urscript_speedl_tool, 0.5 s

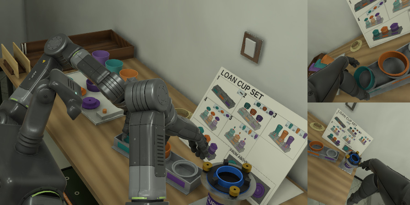R 105 636 824, 0 100 0, 87 0 50, 96, tips 15 -12 123, 21 106 124, 4 106 125, -13 107 122, -28 104 102. L 3 833 1214, 0 100 0, -58 0 -81, 91, tips 15 6 125, 24 -100 125, 6 -100 126, -10 -41 65, -21 -40 59. Base. Camera 1759, 4 51 86, 100 -8 0

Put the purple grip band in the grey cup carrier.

speedl(in_tool([0.001, 0.000, 0.000, 0.00, 0.00, 0.00]), a=5) # right
rq_move(0) # right
set_thumb([0.000, 0.000, 0.000]) # right
set_index([0.000, 0.000, 0.000]) # right
set_middle([0.000, 0.000, 0.000]) # right
set_ring([0.000, 0.000, 0.000]) # right
set_little([0.000, 0.000, 0.000]) # right
speedl(in_tool([-0.132, -0.040, -0.050, 0.01, -0.01, -0.13]), a=5) # left
rq_move(15) # left
set_thumb([0.000, 0.000, 0.000]) # left
set_index([0.000, 0.000, 0.000]) # left
set_middle([0.000, 0.000, 0.000]) # left
set_ring([0.000, 0.000, 0.000]) # left
set_little([0.001, 0.002, 0.003]) # left
set_base([0.000, 0.000, 0.000])
